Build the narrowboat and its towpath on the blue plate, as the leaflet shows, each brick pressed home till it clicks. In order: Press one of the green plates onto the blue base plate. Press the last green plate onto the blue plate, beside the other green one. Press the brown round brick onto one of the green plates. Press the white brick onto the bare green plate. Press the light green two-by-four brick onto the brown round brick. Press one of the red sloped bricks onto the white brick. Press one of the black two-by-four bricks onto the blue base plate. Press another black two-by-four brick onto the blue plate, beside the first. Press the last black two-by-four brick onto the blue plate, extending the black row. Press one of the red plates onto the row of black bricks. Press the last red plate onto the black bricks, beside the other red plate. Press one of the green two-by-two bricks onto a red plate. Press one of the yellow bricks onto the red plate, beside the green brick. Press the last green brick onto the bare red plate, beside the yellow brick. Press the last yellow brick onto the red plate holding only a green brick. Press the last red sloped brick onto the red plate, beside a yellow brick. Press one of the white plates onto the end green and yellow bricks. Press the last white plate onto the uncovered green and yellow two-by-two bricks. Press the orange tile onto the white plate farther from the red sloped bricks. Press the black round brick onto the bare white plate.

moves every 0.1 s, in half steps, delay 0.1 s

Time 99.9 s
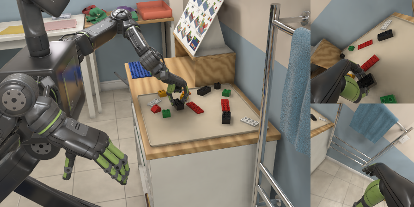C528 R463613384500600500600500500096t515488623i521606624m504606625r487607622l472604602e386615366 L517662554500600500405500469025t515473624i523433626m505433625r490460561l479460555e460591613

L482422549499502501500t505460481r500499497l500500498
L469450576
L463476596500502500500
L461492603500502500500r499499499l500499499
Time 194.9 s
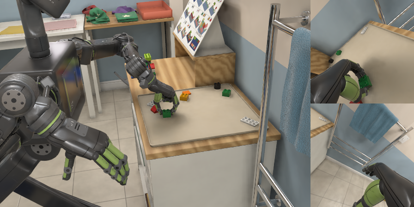C528 R463613384500600500600500500096t515488623i521606624m504606625r487607622l472604602e387615366 L504666540500600500401500490025t515472624i523432625m506432625r490460563l479461556e460618613

L500486503r500500497l500500498
L501462501t505460481r500500497l500500498
L505438512
L507422529r500499498l500499498e482452522
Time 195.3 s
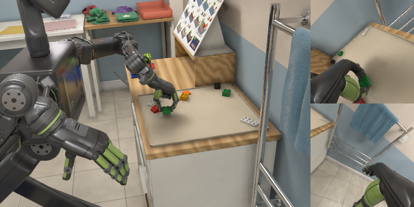C528 R463613384500600500600500500096t515488623i521606624m504606625r487607622l472604602e387615366 L504661541500600500401500490025t515472624i524432625m507432625r490460559l479461554e460617613

L511430557
L517456584500498500500
L522480602r499499499l500499499
L525494607497498500500
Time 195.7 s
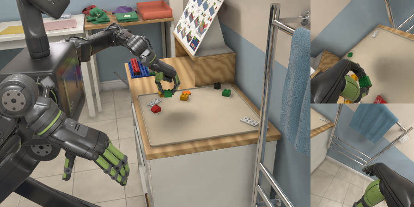C528 R463613384500600500600500500096t515488623i521606624m504606625r487607622l472604602e387615366 L507649554500600501401500489025t515472624i524432625m507432625r490459557l479460552e451609620

L523498609
L517500608r500499499l500499499
L512500608501498499500
L507500609
